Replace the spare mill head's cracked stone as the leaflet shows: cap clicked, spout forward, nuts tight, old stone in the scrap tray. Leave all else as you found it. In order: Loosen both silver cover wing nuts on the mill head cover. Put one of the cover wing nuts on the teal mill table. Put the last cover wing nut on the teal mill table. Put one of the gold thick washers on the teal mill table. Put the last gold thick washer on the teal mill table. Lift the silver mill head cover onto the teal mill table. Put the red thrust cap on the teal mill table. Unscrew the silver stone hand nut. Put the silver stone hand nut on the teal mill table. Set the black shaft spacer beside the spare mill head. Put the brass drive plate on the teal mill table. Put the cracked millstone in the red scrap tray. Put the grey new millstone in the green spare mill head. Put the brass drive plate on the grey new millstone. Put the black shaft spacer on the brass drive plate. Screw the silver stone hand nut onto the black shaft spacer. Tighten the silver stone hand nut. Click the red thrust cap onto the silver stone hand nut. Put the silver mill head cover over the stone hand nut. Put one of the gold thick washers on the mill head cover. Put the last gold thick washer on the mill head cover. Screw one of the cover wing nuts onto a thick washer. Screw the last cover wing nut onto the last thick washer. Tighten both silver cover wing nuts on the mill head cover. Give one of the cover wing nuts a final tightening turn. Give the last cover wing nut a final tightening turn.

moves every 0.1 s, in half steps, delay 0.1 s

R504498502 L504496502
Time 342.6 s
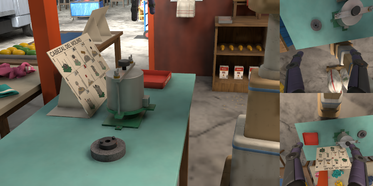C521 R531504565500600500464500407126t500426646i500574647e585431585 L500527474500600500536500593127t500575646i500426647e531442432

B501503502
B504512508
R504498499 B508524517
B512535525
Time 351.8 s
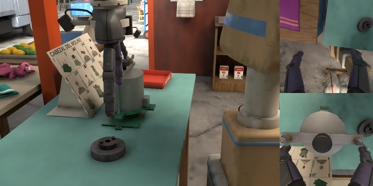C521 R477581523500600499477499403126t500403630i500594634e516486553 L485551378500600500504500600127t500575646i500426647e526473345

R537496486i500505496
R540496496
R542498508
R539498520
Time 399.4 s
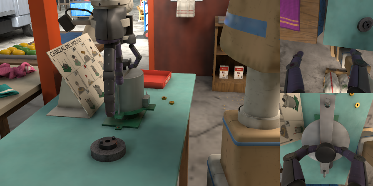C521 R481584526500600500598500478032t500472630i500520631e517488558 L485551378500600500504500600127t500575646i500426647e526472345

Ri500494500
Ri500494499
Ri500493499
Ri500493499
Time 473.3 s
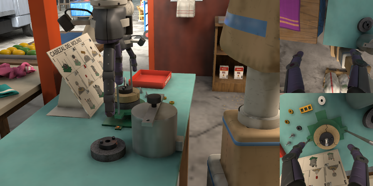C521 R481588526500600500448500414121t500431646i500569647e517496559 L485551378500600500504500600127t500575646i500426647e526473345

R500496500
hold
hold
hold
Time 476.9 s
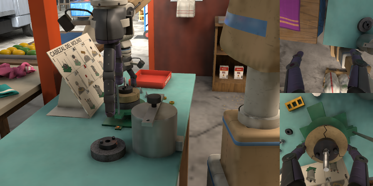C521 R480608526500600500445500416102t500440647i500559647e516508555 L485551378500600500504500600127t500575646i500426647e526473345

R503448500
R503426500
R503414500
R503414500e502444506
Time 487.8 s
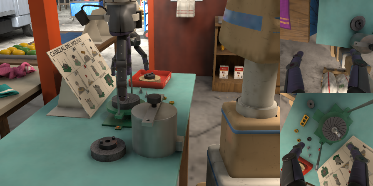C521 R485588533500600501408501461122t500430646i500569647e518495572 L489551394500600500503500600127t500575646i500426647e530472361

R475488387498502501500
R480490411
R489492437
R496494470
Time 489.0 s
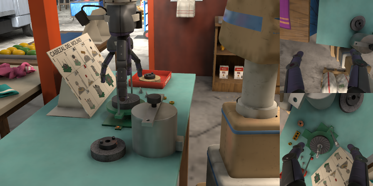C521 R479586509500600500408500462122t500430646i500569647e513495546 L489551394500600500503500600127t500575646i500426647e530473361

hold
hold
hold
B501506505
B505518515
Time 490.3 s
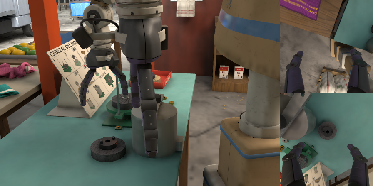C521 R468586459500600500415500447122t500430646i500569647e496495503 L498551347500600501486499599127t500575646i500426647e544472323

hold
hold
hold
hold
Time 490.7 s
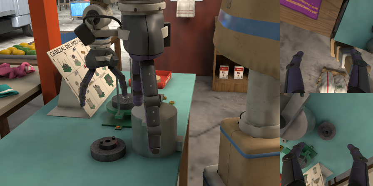C521 R468586460500600500415500447122t500430646i500569647e496496502 L498551348500600500486500599127t500575646i500426647e544473323

hold
hold
hold
hold
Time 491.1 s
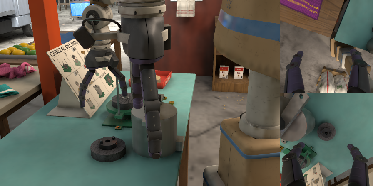C521 R468586460500600500415500447122t500430646i500569647e496496502 L498551348500600500486500599127t500575646i500426647e544473323

R503502500
R503528500
R503560500
R503596500
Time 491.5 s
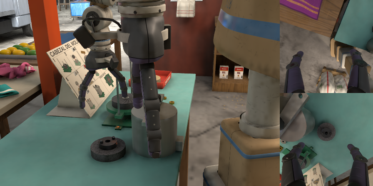C521 R469590460500600500415500447122t500430646i500569647e496500501 L498551347500600500486500599127t500575646i500426647e544473323

R503612500
R502598503
R502564503
R502534503
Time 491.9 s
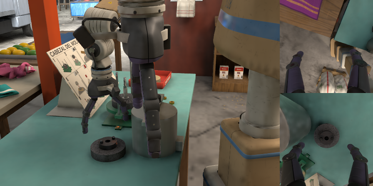C521 R468611460501600500415501447122t500430646i500569647e499514495 L497551348500600500486500599127t500575646i500426647e544473323

R504516502
R502506503
hold
hold
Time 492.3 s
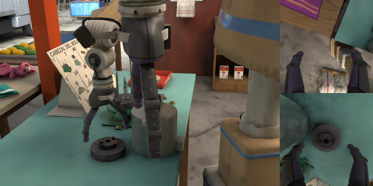C521 R468614459500600500415500447122t500430646i500569647e499516494 L498551348500600500486500599127t500575646i500426647e544473323

hold
R503516500
R503538498
R504550499
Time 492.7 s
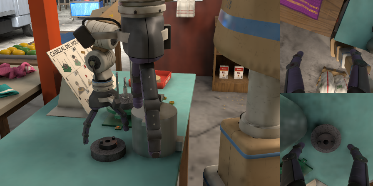C521 R468618459500600500415500447122t500430646i500569647e501519492 L498551348500600500486500599127t500575646i500426647e544473323

R504550502
R502542503
R502528503e528532468
R502512503e518516481
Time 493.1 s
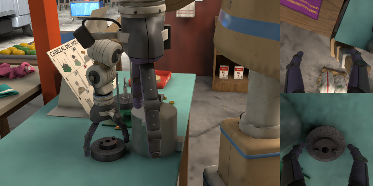C521 R468628459500600500415500447122t500430646i500569647e507527485 L498551348500600500486500599127t500575646i500426647e544472323

Re507506492
hold
hold
R505496503
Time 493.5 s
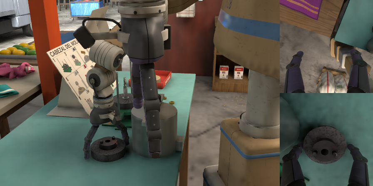C521 R468628459500600500415500447122t500430646i500569647e508528484 L498551348500600500486500599127t500575646i500426647e544473323

hold
Rt500507500i500496499
hold
Ri500496500
Rt500498500i500495500
Ri500494500
hold
Ri500495500
Ri500495500
Ri500494500
Rt500511502i500488501
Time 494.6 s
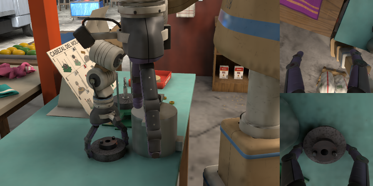C521 R468629458500600500415500447107t500433646i500557646e508528484 L498551348500600500486500599127t500575646i500426647e544473323

Rt500527502i500464498
Rt500542500i500443489
Rt500545498i500438485
R505496503500498500500t500546497i500436483
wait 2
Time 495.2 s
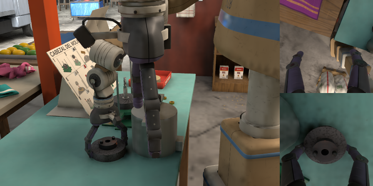C521 R468629459500600500415500447102t500437646i500556646e508528484 L498551348500600500486500599127t500575646i500426647e544473323

Ri500437484
R505480503
R505454503
R503416510500494500500
R503376520500484500500
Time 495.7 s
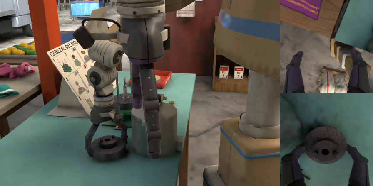C521 R468624459500600500416500446102t500438646i500557646e502521491 L497551347500600500486500599127t500575646i500426647e544473323

R503358533500472500500e457396575
R503358546499458498500e470388572
R503368559500444497500
R501372568500432497500
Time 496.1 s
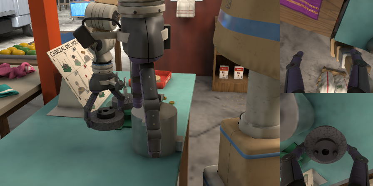C521 R468601464498600500427499431102t500438646i500557646e496504504 L498551348500600500486500599127t500575646i500426647e544473323

R500378574500428497500
R500382577502428499500
R501396566502436499500
R501418550502450499500
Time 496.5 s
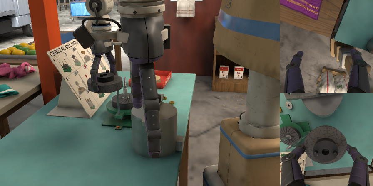C521 R468574480499600499475499403102t500438646i500557646e498481523 L498551348500600500486500599127t500575646i500426647e544473323

R502446532503468498500
R502470516502486499500e506480498
Re501492492
R503492500
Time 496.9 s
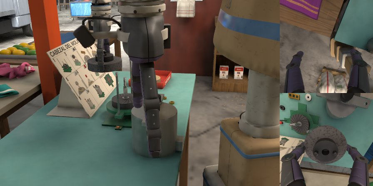C521 R468566486500600500494500400102t500438646i500557646e500477526 L498551348500600500486500599127t500575646i500426647e544473323

hold
B499498495
B497491481
B495482463
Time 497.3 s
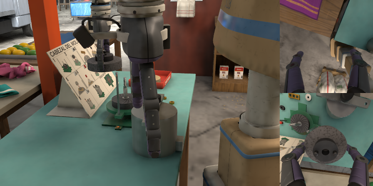C521 R468566487500600500493500400102t500438646i500557646e502477529 L497551349500600500487500599127t500575646i500426647e541473325

B493477451
B493476448
B494480457
R502492493 B497489476
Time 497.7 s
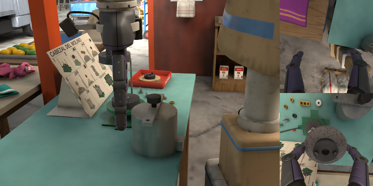C521 R475566510500600500481500402102t500438646i500557646e512477546 L487551369500600500499500600127t500575646i500426647e530472338

hold
hold
hold
hold
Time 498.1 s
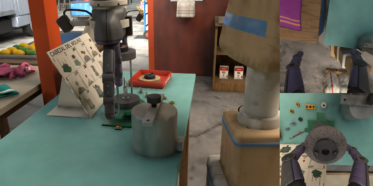C521 R478566515500600500477500403102t500438646i500557646e517477550 L484551374500600500503500600127t500575646i500426647e526473343

hold
hold
hold
hold
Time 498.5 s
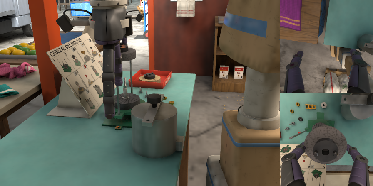C521 R478566517500600500477500403102t500438646i500557646e517477551 L485551376500600500503500600127t500575646i500426647e526473343

R509502521
R514520543
R514554550
R511578537
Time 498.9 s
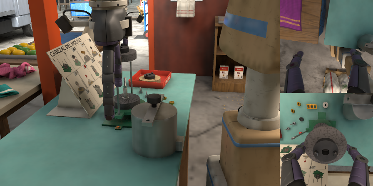C521 R479569520500600500477500403102t500438646i500557646e518478554 L485551375500600500503500600127t500575646i500426647e526473343

R509574521
R503548508
R503522500
R504508499
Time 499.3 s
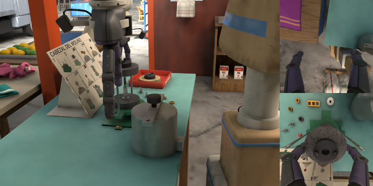C521 R480585525500600500477500403102t500438646i500557646e516488557 L485551375500600500503500600127t500575646i500426647e526473343

hold
R503494500
R503492500
hold
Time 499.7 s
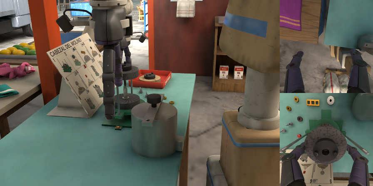C521 R480586525500600500477500403102t500438646i500557646e516489557 L485551375500600500503500600127t500575646i500426647e526473343

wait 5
R503492498
hold
hold
R503490500
R503492500
R504496502
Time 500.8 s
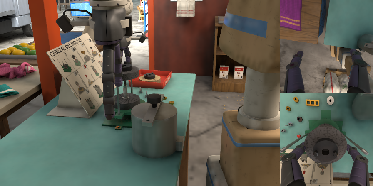C521 R480586525500600500477500403102t500438646i500557646e516489557 L485551375500600500503500600127t500575646i500426647e526473343

R502500503502500499500
R502504503
R503510500
R504522499
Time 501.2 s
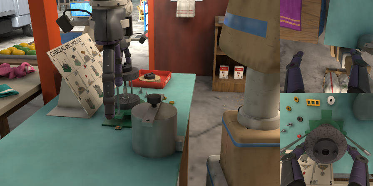C521 R480588526500600500477500403102t500438646i500557646e516491556 L485551375500600500503500600127t500575646i500426647e526473343

R503532500e493518491
R503538500
R503540500
R503540500
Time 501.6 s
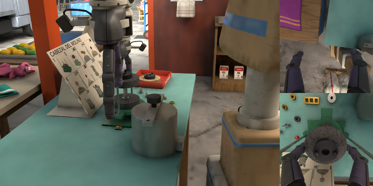C521 R481596525501600500477500403102t500438646i500557646e515496554 L485551375500600500503500600127t500575646i500426647e526472343

R503540500
R503536500
R503528500
R503514500
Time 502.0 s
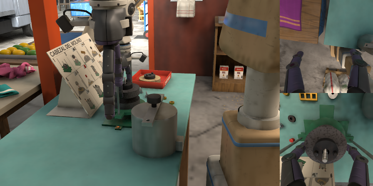C521 R480606526501600500477501403102t500438646i500557646e514503553 L485551375500600500503500600127t500575646i500426647e526472343

hold
hold
hold
R504494499t500522501i500465498
Rt500499500i500500501
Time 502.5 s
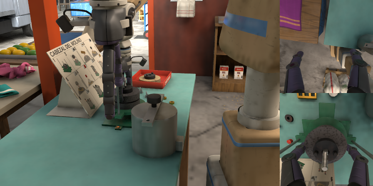C521 R480608526500600500477500403102t500438646i500557646e514503553 L485551375500600500503500600127t500575646i500426647e526472343

R503492500t500498500i500502500
Rt500496500i500503500
R503492500t500493500i500509500
R503490500i500509500
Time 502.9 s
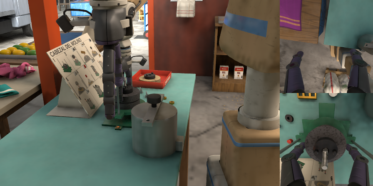C521 R480607525500600500477500403109t500434646i500560647e514503553 L485551375500600500503500600127t500575646i500426647e526472343

R503468500t500499500i500505500
R503440500
R503416500t500502500e504442512
R504408502t500501500e507438509
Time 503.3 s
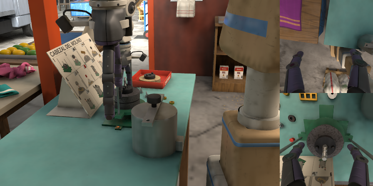C521 R480599525500600500477500403121t500431646i500568647e515496555 L485551375500600500503500600127t500575646i500426647e526472343

R504432502
R503464500
R500484500
hold
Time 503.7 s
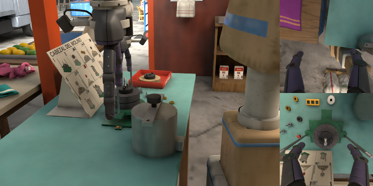C521 R481588525500600500477500403120t500431646i500568647e516490556 L485551375500600500503500600127t500575646i500426647e526473343

hold
hold
hold
R525508506500476500500t500506500i500494500
R550518511500448500500t500512500i500488500
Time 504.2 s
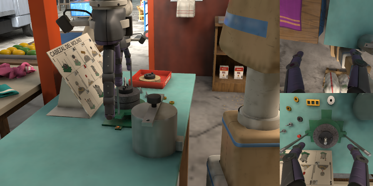C521 R480587525500600500477501403120t500431646i500568647e516489556 L485551375500600500503500600127t500575646i500426647e526473343

R575530517498422501500t500511500i500488500
R591536522498402501500t500508500i500489500e524524547
R600540523499392498500t500505500i500488500e529536556
R604544525499388498500t500504500i500488499e533552555
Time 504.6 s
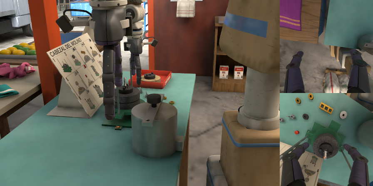C521 R497594529499600500538500408092t500445646i500553647e522493567 L485551375500600500503500600127t500575646i500426647e526473343

R600552523500390500500t500505500i500488494e530552545 Le495502504
R597566523500394500500t500507500i500488488e531564536
R576586516500416500500t500509498i500488486e525576521
R553602512500444500500t500509495i500489490e522590508
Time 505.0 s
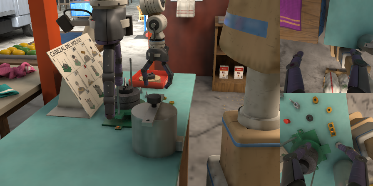C521 R516607534500600500591500459067t500452646i500536638e528506575 L485551375500600500503500600127t500575646i500426647e526473343

R531590506500470500500t500508492i500495495e516574500
R512562503500488500500t500510489i500498498
R503534500500496503500t500511489i500497499
R503518500t500509493
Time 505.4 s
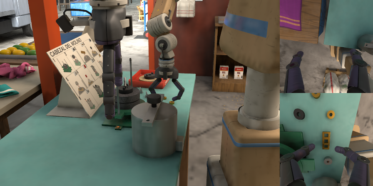C521 R521623535501600500597499477049t500463638i500529631e530516575 L485551375500600500503500600127t500575646i500426647e526473343

Rt500506497i500499500
R502500499500500500500t500500504i500491497
Rt500494503i500499500
Rt500501498
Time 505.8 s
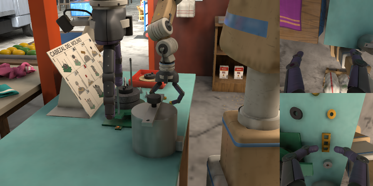C521 R521625535500600500598500478037t500472632i500525630e530518575 L485551375500600500503500600127t500575646i500426647e526473343

Rt500511493i500493497
Rt500520490i500480490
Rt500499500i500503501
Rt500493503
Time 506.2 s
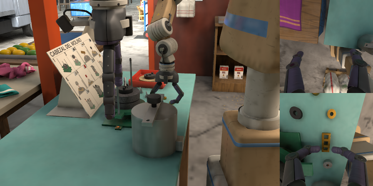C521 R521625535500600500598500478019t500481627i500516626e530518574 L485551375500600500503500600127t500575646i500426647e526473343

R500498500
hold
hold
hold
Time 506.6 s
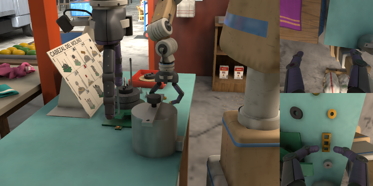C521 R521625535500600500598500478036t500474630i500526630e530518574 L485551375500600500503500600127t500575646i500426647e526473343

hold
hold
R503518500
R503536500
R503538500
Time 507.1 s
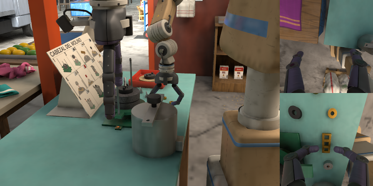C521 R521629535500600500598500478036t500474630i500526630e530521573 L485551375500600500503500600127t500575646i500426647e526473343

R503528500
R503514500
R503504500
hold
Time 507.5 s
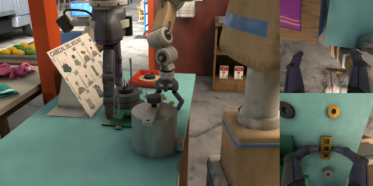C521 R521633535500600500598500478036t500474630i500526630e530524572 L485551375500600500503500600127t500575646i500426647e526473343

hold
Rt500506500i500495500
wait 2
Ri500495500
Rt500501500
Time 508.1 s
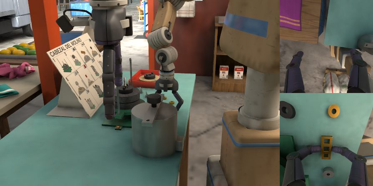C521 R521634535500600500598500478026t500479630i500522630e530524572 L485551375500600500503500600127t500575646i500426647e526473343

Rt500497500i500495500
Rt500500499i500498499
Rt500503498i500494497
Rt500508497i500491495
Ri500491495
Rt500508497i500489495
hold
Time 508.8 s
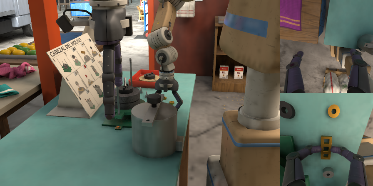C521 R521634535500600500598500478021t500480629i500518630e530524572 L485551375500600500503500600127t500575646i500426647e526473343

hold
R500494500
R500488500
R502466499
R500440500
R486408496
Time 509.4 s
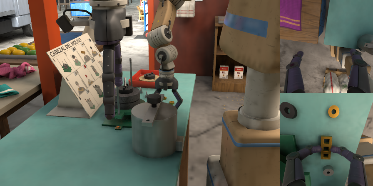C521 R521631535500600500598500478021t500480629i500518630e530522573 L485551375500600500503500600127t500575646i500426647e526473343

R468388492e485430507
R447384488e475424491
R429390485e472424484
R415402480e468434469
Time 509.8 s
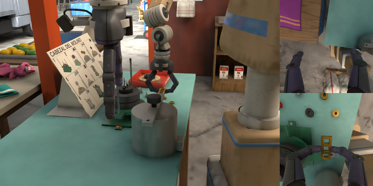C521 R513607533499600500598501478021t500480629i500518630e527505574 L485551375500600500503500600127t500575646i500426647e526473343

R407410479e468444459
R403416477e465448456
R407424479e467456449
R418448481e469470448
